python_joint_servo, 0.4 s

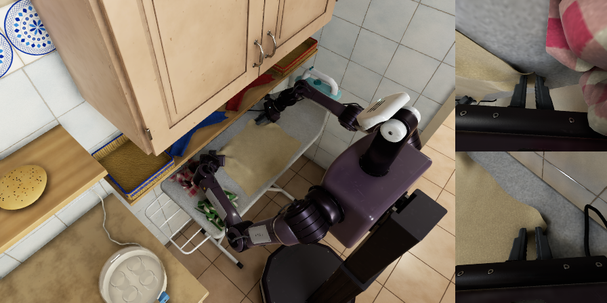R joints 49 24 -29 40 -63 -12 13, 683 -181 896, 36 57 -74, 85 -53 1, 12. L joints 27 20 -17 73 -52 -34 28, 648 129 896, 51 -45 -74, 66 75 0, 12. Torso joints 813. Base. Camera -73 606 2140, 46 -36 -81, -63 -78 -2
right.servo_j([0.858, 0.414, -0.514, 0.705, -1.107, -0.202, 0.234])
right.gripper.move(0.012)
left.servo_j([0.471, 0.346, -0.299, 1.268, -0.902, -0.586, 0.488])
left.gripper.move(0.012)
torso.move(0.813)
base.move(0.000, 0.000, 0.000)

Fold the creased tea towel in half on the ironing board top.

right.servo_j([0.840, 0.417, -0.515, 0.734, -1.108, -0.217, 0.251])
right.gripper.move(0.008)
left.servo_j([0.464, 0.342, -0.304, 1.272, -0.896, -0.593, 0.491])
left.gripper.move(0.008)
